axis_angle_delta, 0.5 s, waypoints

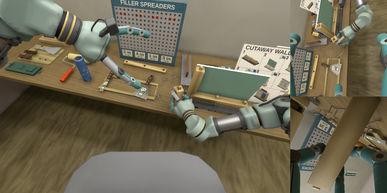R 557 -159 112, 93 20 -31, -21 98 0, 42, tips 0 -35 147, 21 15 144, -21 15 145. L 423 39 440, 22 -71 -67, -97 -20 -10, 142, tips 0 82 147, 71 -41 147, -71 -41 147. Base. Head 0 52. Camera 102 0 689, 62 0 -79, 0 -100 0

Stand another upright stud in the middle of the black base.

right position: -0.2 -1.2 3.9; rotation: 0.22 -0.18 -0.96 2.2; gripper: 2.7; thumb: 0.0 1.7 -0.5; index: 0.0 -1.2 -0.2; middle: -0.1 -1.2 -0.2
base: 0.0 0.0 0.0
